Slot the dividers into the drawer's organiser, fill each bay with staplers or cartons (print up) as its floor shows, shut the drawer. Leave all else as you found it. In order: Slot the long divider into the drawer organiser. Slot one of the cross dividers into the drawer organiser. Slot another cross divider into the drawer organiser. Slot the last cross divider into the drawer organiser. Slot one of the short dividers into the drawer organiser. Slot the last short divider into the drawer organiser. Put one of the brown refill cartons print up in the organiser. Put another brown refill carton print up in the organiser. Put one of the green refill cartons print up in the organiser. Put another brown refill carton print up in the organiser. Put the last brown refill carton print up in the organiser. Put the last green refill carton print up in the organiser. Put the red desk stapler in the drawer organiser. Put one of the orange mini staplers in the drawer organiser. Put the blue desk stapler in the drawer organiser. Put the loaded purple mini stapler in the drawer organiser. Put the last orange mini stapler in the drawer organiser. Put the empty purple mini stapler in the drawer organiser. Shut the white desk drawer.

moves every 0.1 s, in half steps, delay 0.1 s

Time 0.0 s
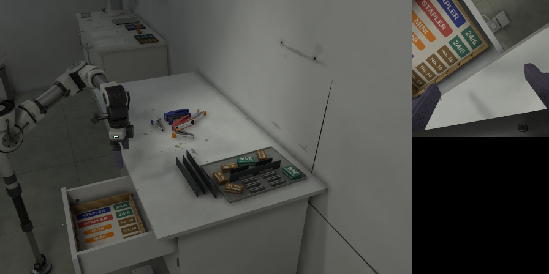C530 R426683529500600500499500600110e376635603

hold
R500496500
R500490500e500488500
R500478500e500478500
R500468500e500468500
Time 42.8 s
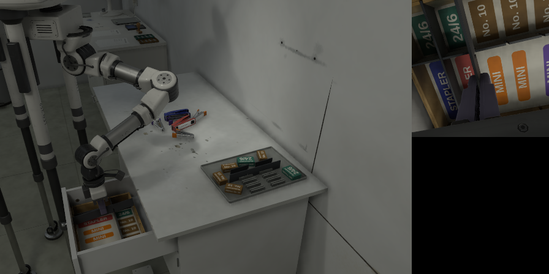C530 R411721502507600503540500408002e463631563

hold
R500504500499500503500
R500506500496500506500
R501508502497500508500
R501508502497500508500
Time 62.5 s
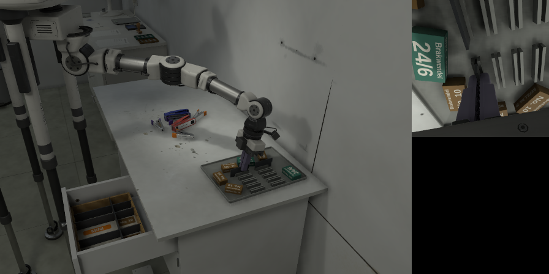C530 R531692526480598492543501410002e469622581

R499476498
R495454498
R475444494499508498500
R452452487498522501500
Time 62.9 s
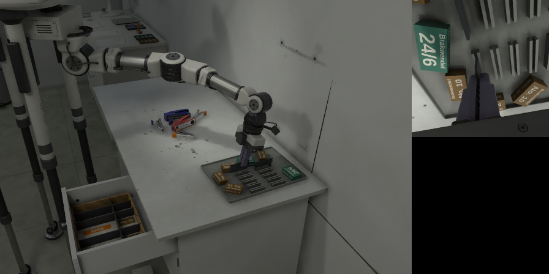C530 R530686525481598492542501409002e469619583

R438468485498548501500
R426482483500572500500
R414492480499582498500
R405498476499584498500
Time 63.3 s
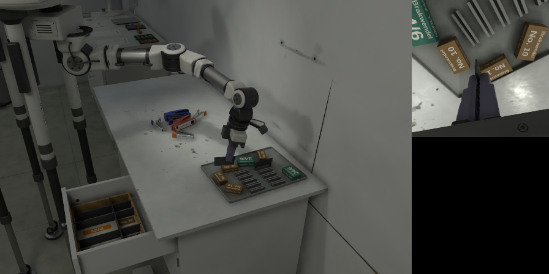C530 R516680522480598499503500400002e470613591

R402500473497584499500
R400502474498584501500
R400502474499584498500
R400502474499584498500e499496494
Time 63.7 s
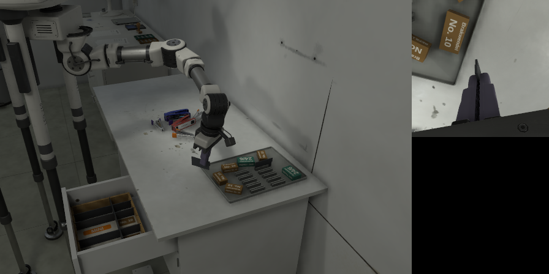C530 R494680516485598510443499418002e470610594

R399502472499584498500e500500485
R401502471498584501500
R401500471498584501500
R401500471499584503500
